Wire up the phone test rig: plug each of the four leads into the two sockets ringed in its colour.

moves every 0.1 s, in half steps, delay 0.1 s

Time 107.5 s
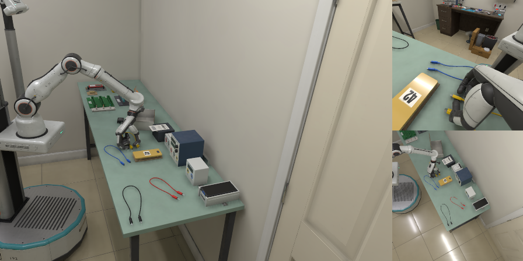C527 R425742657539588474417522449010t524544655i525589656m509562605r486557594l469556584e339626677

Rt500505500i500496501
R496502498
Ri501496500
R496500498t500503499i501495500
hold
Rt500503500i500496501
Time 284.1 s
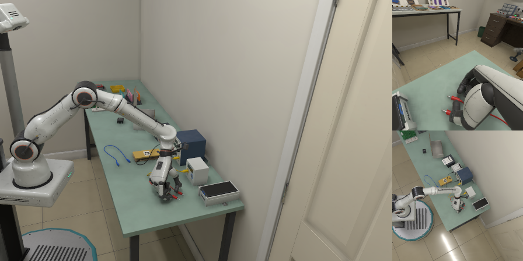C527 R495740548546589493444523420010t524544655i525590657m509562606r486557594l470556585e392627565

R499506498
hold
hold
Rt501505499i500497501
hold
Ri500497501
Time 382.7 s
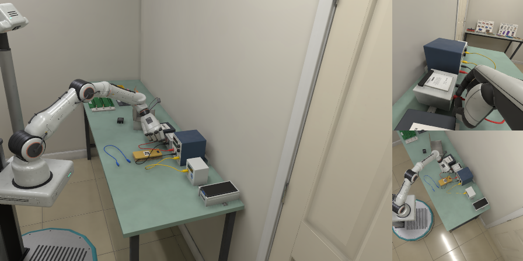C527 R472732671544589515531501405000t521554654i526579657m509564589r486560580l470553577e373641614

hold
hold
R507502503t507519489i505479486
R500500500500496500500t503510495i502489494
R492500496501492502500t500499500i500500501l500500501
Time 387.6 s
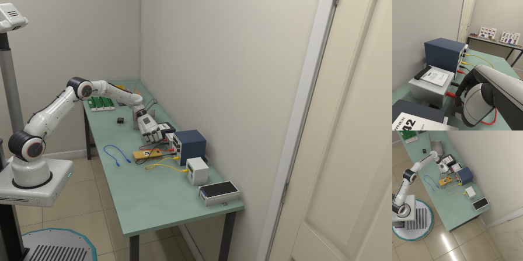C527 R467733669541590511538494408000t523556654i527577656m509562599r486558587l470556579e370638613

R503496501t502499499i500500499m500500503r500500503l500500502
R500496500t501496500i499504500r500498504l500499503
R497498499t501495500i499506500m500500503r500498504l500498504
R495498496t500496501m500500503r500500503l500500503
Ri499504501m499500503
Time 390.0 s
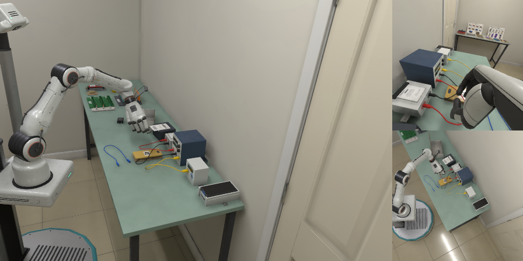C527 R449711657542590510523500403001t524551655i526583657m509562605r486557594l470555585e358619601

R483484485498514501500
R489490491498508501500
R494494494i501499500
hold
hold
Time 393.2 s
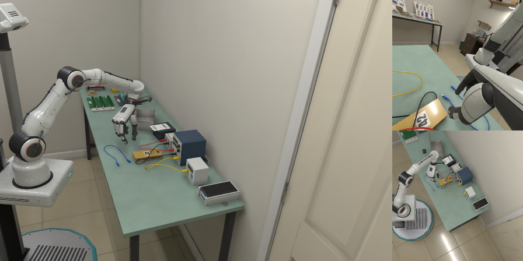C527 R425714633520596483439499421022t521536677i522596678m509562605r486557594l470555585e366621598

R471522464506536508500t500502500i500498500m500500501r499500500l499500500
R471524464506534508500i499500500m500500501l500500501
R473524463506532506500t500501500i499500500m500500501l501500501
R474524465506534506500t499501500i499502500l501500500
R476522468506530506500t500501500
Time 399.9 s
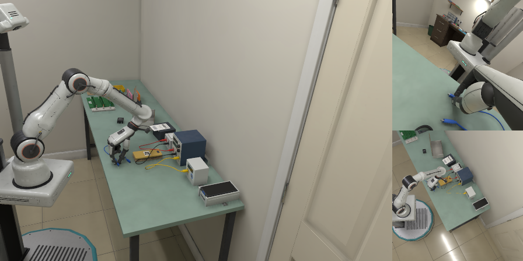C527 R415737612498599489413492451000t522563675i522584677m509564589r485561580l469560573e374620588

R471484442509510484500
R462488422514514478500
R459490414515516476500
R459494414512516475500
R466498424510512479500
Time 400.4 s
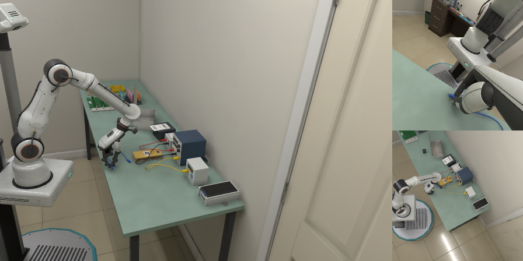C527 R408734597513599497409511460000t522563675i522584677m509564589r485561580l469560572e358606572

R477502438508508483500
R488506450507504486500
R495506465503502491500
R498502479501500494500
R500500493
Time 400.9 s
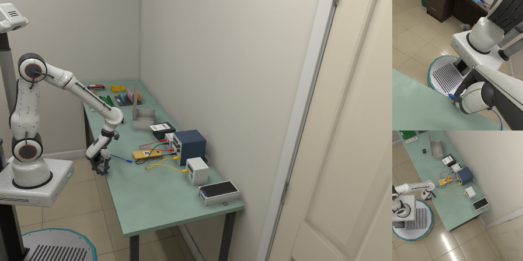C527 R404735582530595504410529468000t522563675i522584677m509564589r485561580l469560572e342600559

R501500497
R501500497
hold
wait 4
R500500500
hold
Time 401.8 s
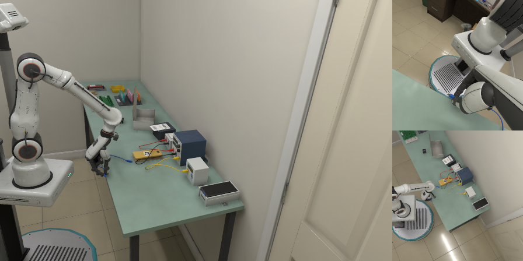C527 R404735581530595504410530467000t522563675i522584677m509564589r485561580l469560572e341600559

hold
hold
R503502498499498498500
R507504500499496498500
R506504501
R503504501502498499500
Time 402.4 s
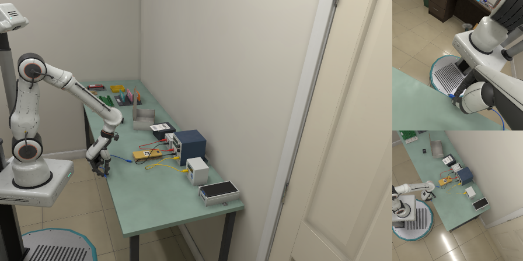C527 R405736581531595504411530466000t522563675i522584677m509564589r485561580l469560572e342600559

R502506499
R502504499
R502504499
R500504500
R502504499
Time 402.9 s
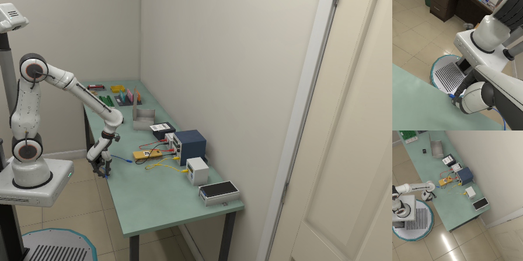C527 R406737582531595505411531465000t522563675i522584677m509564589r485561580l469560572e344600560

R502506499
hold
hold
R503508501
R503510501
R503512501
R504514499
R506516501
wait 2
Rt503529487i506470487r500501499
Rt502523490i504476490
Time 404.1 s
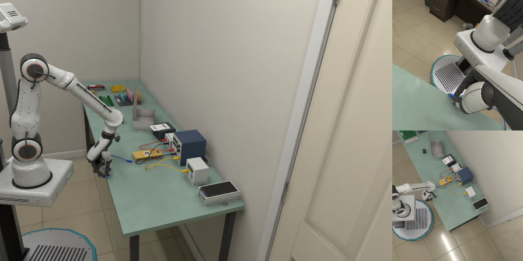C527 R406738582531595504411531465000t522563675i522584677m509564589r485561580l469560572e344600560

R504516499t501519492i502479492
Rt499516493i497482493
Rt501514495i501483495
Rt501513495i501485495
Rt502513496i502486496
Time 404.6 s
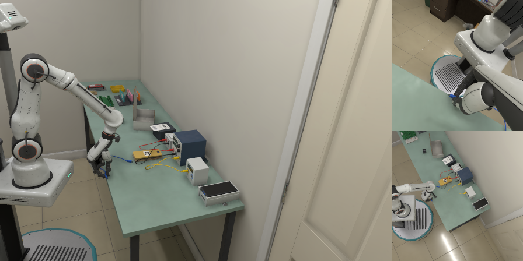C527 R406738582531595504411531465000t521562675i523584677m509564588r486561579l469560572e344600560

Rt502512496i502487496
Rt502516495i502484495m500500501r500500501
R502510503t503528488i504472489m500499502l501499501
R502506503t505535483i506465484
R499504503t505536482m500500501l501500500
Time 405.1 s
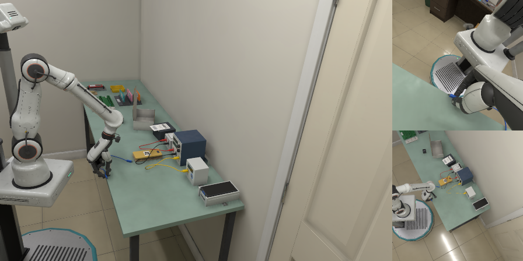C527 R406738582531595504411531465000t521562675i522584677m509563589r486561580l469559573e345600560

Ri507464484m500501500r500500499
Rt505535483
R500502500
hold
hold
R502492499
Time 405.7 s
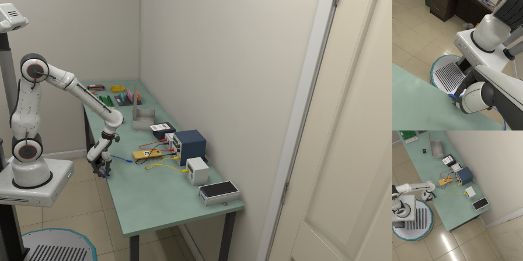C527 R406738582531595504411531465000t521563675i522584677m509564589r486561580l469559573e344600560

R506478498500498500500
R516464499502490499500
R527458501504480499500
R533458502504474499500
R536460503504474499500
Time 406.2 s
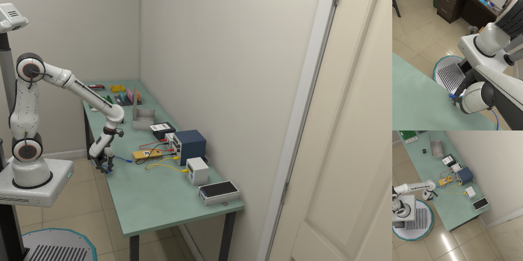C527 R410730583531595510416532457000t521562675i522584677m509564589r486561580l469559573e341600559

R531468503504478499500
R524476500502484499500
R514484500502490499500
R510490500502494499500
R504494499
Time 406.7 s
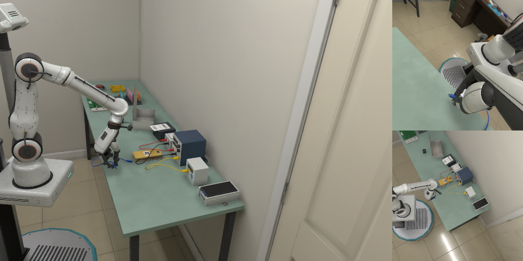C527 R416723584528594518424534445000t521562675i522584677m509564589r486561580l469559573e340599558

hold
hold
hold
B501497500
B505489500
R501500497500498500500 B510478500
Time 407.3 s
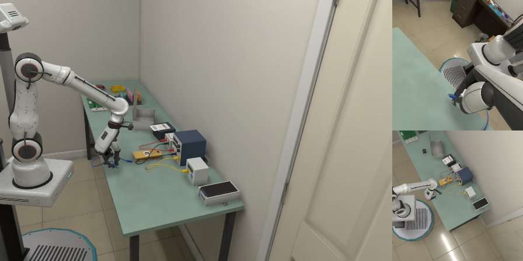C527 R417723583529594518424534444000t521562675i522584677m509564589r486561580l469559573e340599557

R501500494 B516467500
B520457500
B523449500
B525445500
B526443500
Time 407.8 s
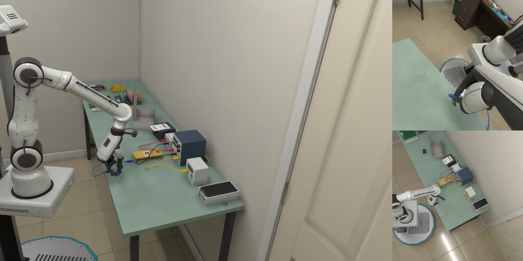C527 R425723564529594518425534443000t521562675i522584677m509564589r486561580l469559573e349599538

B526444500
B525446500
B523451500
B519458500
B515469500
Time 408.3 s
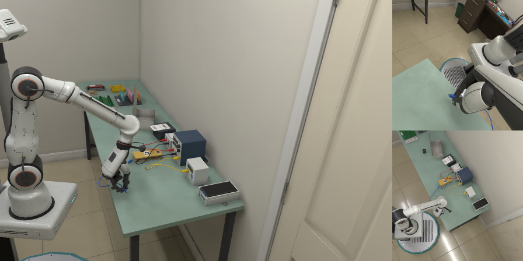C527 R439723534528594518425534444000t521562675i522584677m509564589r486561580l469559573e362599508

B509481500
B504491500
hold
hold
hold
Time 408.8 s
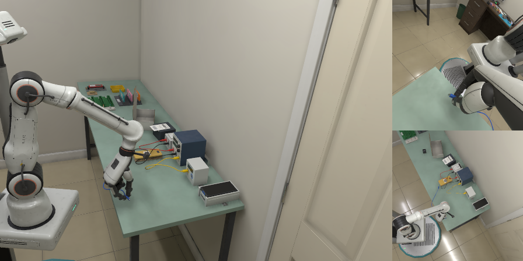C527 R443723524528594518425534444000t521562675i522584677m509564589r486561580l469559573e366599498

hold
R504498502502496499500
R507498507504492495500
R516498516509486492500
R522496522514480488500
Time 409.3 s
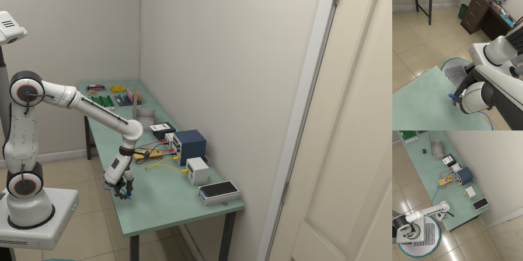C527 R444723525529593520427536442000t521562675i522584677m509564589r486561580l469559573e365599498

R527496525517474486500
R528496527517472486500
R531496528518472488500
R532496526521472488500
R534498525521472488500
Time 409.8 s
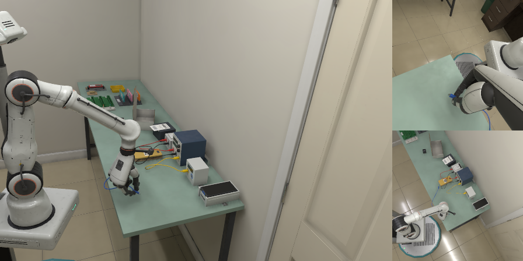C527 R451722534532586541447552433000t521562675i522584677m509564589r486561580l469559573e363599497

R535498527521472488500
R538496528522472490500
R540498526523472492500
R542500527524472493500
R543500529523472494500
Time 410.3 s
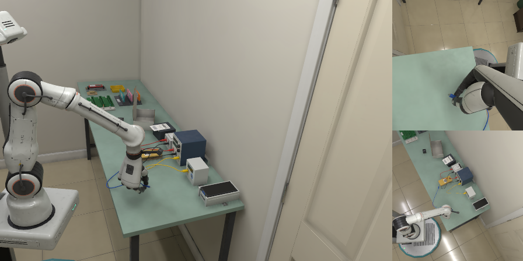C527 R461721543525572564470569434000t521562675i522584677m509564589r486561580l469559573e367599497

R546502529523472494500
R550504531524472496500
R554506534525474498500
R555508535526474499500
R557508538524474500500t507535483
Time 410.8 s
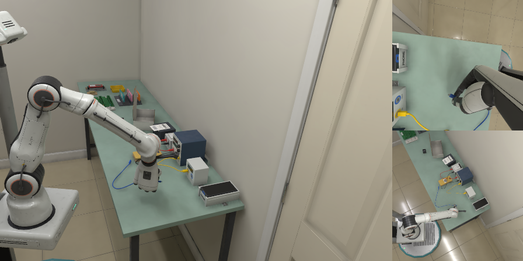C527 R473722553507556582488583445000t521562675i522584677m509564589r486561580l469559573e382603499

R560510539524474500500
R560510539526474502500
R561512536527474504500
R557512534525478505500
R552512527522482504500
